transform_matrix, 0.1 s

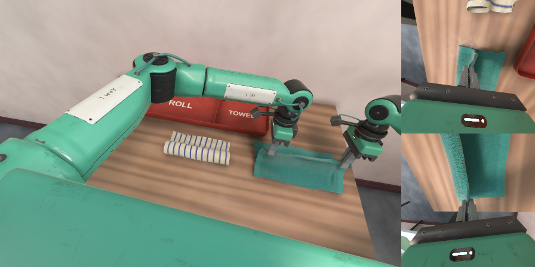R 506 -374 96, -28 0 -96, 96 1 -28, 4. L 496 -141 100, -29 0 -96, 96 -1 -29, 3. Base. Head 14 55. Camera 126 15 673, 55 14 -82, 24 -97 0
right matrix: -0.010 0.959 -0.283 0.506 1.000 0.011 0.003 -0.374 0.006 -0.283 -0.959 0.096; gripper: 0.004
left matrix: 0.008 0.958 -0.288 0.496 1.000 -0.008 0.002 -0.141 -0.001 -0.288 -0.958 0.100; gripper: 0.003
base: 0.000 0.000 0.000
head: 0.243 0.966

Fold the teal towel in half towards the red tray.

right matrix: -0.009 0.946 -0.325 0.537 1.000 0.011 0.002 -0.374 0.006 -0.325 -0.946 0.075; gripper: 0.000
left matrix: 0.008 0.943 -0.332 0.529 1.000 -0.008 0.002 -0.141 -0.001 -0.332 -0.943 0.076; gripper: 0.000
